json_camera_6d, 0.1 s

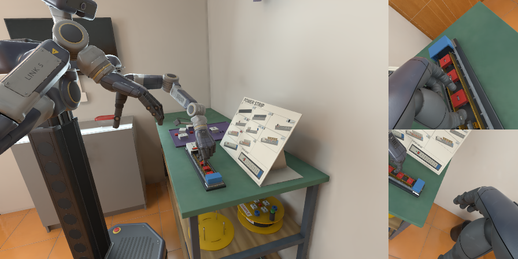R -155 -21 525, 6 94 33, 98 -12 15, 96, tips 15 -12 123, 21 106 124, 4 106 125, -13 107 122, -28 104 102. L 41 141 853, 7 94 34, -28 -31 91, 21, tips 15 -22 124, 15 -73 126, 6 -44 68, -10 -41 60, -22 -40 55. Base. Camera 454, -6 -94 -33
{"right": {"position": [-0.155, -0.021, 0.525], "rotation": [-0.177, -0.313, 0.933, 0.982, -0.118, 0.146], "gripper": 0.096, "thumb": [0.015, -0.012, 0.123], "index": [0.021, 0.106, 0.124], "middle": [0.004, 0.106, 0.125], "ring": [-0.013, 0.107, 0.122], "little": [-0.028, 0.104, 0.102]}, "left": {"position": [0.041, 0.141, 0.853], "rotation": [-0.958, 0.154, -0.240, -0.277, -0.305, 0.911], "gripper": 0.021, "thumb": [0.015, -0.022, 0.124], "index": [0.015, -0.073, 0.126], "middle": [0.006, -0.044, 0.068], "ring": [-0.010, -0.041, 0.060], "little": [-0.022, -0.040, 0.055]}, "base": [0.000, 0.000, 0.000]}

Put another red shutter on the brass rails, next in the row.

{"right": {"position": [-0.155, -0.021, 0.525], "rotation": [-0.177, -0.312, 0.933, 0.982, -0.118, 0.146], "gripper": 0.096, "thumb": [0.015, -0.012, 0.123], "index": [0.021, 0.106, 0.124], "middle": [0.004, 0.106, 0.125], "ring": [-0.013, 0.107, 0.122], "little": [-0.028, 0.104, 0.102]}, "left": {"position": [0.040, 0.138, 0.852], "rotation": [-0.958, 0.154, -0.240, -0.277, -0.305, 0.911], "gripper": 0.022, "thumb": [0.015, -0.022, 0.124], "index": [0.015, -0.073, 0.126], "middle": [0.007, -0.043, 0.074], "ring": [-0.010, -0.041, 0.064], "little": [-0.021, -0.040, 0.058]}, "base": [0.000, 0.000, 0.000]}
